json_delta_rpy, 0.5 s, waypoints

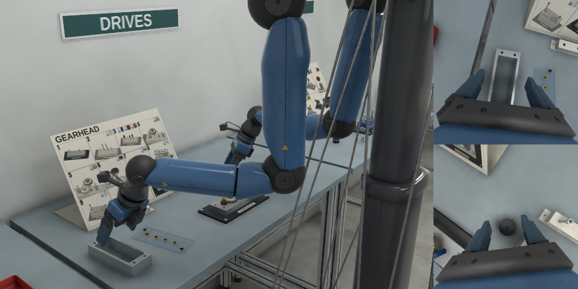R 526 -172 49, 34 33 -88, 69 -72 0, 64. L 424 397 85, 49 4 -87, 7 -100 0, 88. Base. Camera -438 994 677, 62 -71 -33, -76 -65 -1

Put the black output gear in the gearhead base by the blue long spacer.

{"right": {"position": {"x": -0.1, "y": -0.3, "z": -29.0}, "rotation": {"roll": -0.4, "pitch": -0.2, "yaw": 0.0}}, "base": {"forward": 0.0, "left": 0.1, "turn_left": 0.0}}
